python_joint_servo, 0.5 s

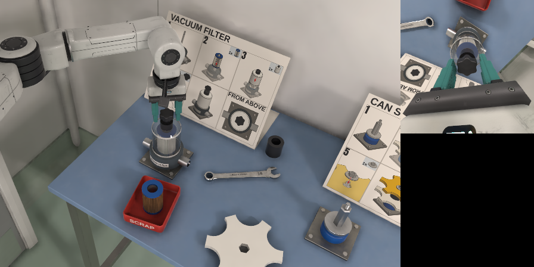R joints -28 84 87 69 -84 -90 -81, 905 -98 187, 0 0 -100, -64 77 0, 50. Torso joints 498. Camera 185 -575 1065, 60 31 -74, 51 -86 6
arm.servo_j([-0.484, 1.470, 1.524, 1.203, -1.460, -1.577, -1.412])
arm.gripper.move(0.050)
torso.move(0.498)

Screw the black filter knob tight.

arm.servo_j([-0.483, 1.448, 1.489, 1.203, -1.427, -1.601, -2.248])
arm.gripper.move(0.010)
